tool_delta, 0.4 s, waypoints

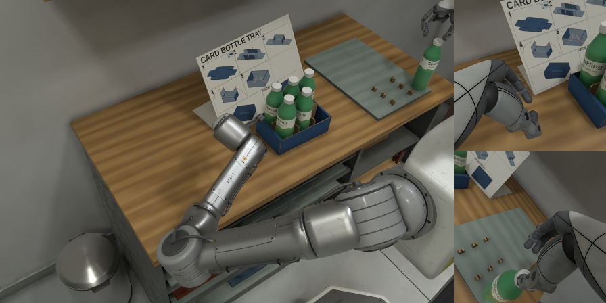R 737 855 1296, -1 100 0, -85 -1 53, 46, tips 13 20 134, 26 82 136, 7 83 136, -11 43 71. L 45 974 906, 36 91 23, 53 0 -85, 6, tips 17 -35 122, 18 -67 123, 7 -47 80, -11 -43 71. Base. Camera 1115, 1 75 66, 100 -1 0

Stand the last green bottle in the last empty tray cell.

R481484508501500501501t500500500i500499500m500499500r500500499 L500500500500500500501t500500500i500500500m500500500r500500499 B500500500
